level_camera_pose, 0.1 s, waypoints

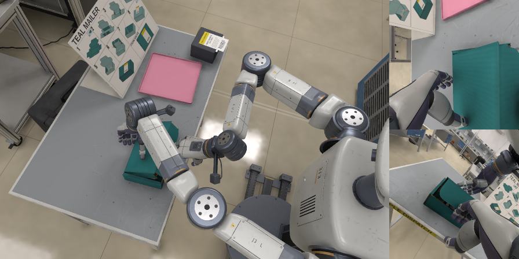R 35 916 333, -10 99 3, -96 -10 24, 43, tips 15 17 124, 21 76 125, 4 74 125, -12 77 122, -28 79 109. L -133 907 371, 1 83 -55, 45 -50 -74, 86, tips 15 3 124, 21 -98 125, 4 -97 125, -12 -98 121, -28 -98 106. Base. Camera 994, 6 89 44, 100 -7 0
R509729333490599503404490524043t500500500i500500500m500500500r500500500l500500500 L467727343501583445545450426086t500500500i500500500m500500500r500500500l500500500 B500500500

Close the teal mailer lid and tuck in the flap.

R506729334484599504404484524044m500503500 L467727343501584445546451426083t501499500i500502501r500499500l500501500
